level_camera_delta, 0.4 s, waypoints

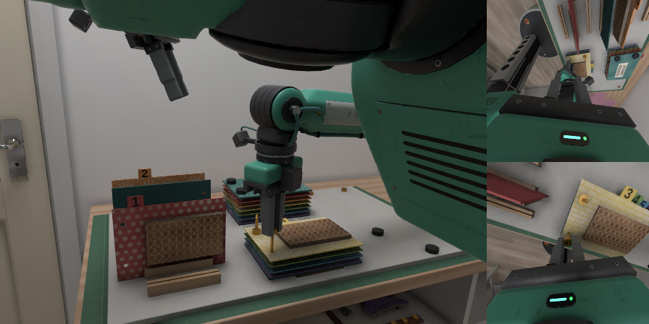R 56 268 564, 0 100 -1, 64 1 77, 16. L -102 35 551, 37 93 -2, 7 0 100, 28. Base. Camera 1211, 1 26 97, 100 -2 0

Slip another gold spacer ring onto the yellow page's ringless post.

R502503500500500500496 L500500500 B500500500
